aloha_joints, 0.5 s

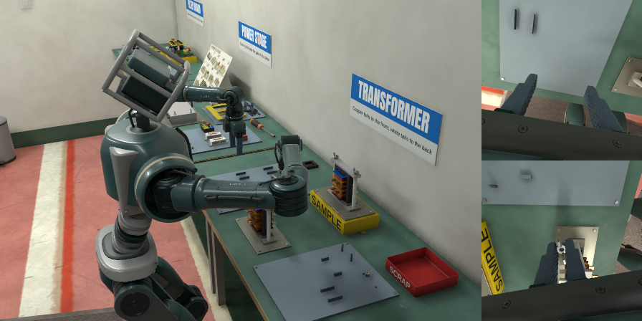R joints 97 41 -93 109 -85 89 -35, 426 -143 973, 0 0 -100, -97 -24 -1, 12. L joints 102 66 -96 114 -83 93 48, 406 296 997, 0 0 -100, 0 -100 0, 67. Torso joints 380. Base. Camera -149 -1358 1776, 29 85 -43, 94 -34 -4
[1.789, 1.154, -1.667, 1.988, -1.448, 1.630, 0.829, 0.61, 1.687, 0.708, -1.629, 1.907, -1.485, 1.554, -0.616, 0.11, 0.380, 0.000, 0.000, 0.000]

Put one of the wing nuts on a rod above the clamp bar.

[1.792, 1.153, -1.666, 1.988, -1.445, 1.634, 0.830, 0.61, 1.731, 0.524, -1.616, 1.966, -1.434, 1.552, -0.390, 0.00, 0.379, 0.000, 0.000, 0.000]
